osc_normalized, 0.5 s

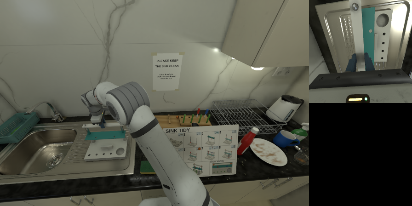R 550 427 1069, 11 1 -99, -99 1 -11, 21. Base. Camera 10 143 1634, 79 -6 -60, -8 -100 0

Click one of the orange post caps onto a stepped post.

[0.000, 0.000, 0.022, 0.000, 0.000, 0.000, 0.40, 0.000, 0.000, 0.000]
